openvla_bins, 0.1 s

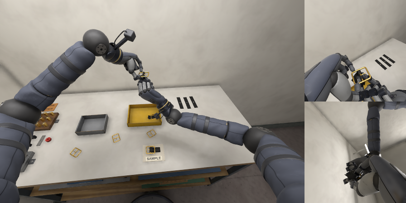R -37 -108 542, -20 -95 24, -83 4 -55, 0, tips 16 39 122, 17 54 123, 6 44 71, -10 40 62, -21 39 56. L -52 -119 536, 44 68 58, -16 70 -70, 21, tips 17 -21 108, 17 -70 108, 6 -45 62, -10 -43 55, -22 -42 51. Base. Head 0 46. Camera 621, 0 -69 -72

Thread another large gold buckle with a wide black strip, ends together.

128 126 129 128 128 128 0 128 127 129 128 129 128 128 128 128 128 128 128 128 128 127 128 128 128 128 128 128 16 128 128 128 128 128 128 128 128 128 128 128 128 128 128 128 128 128 128 128 128
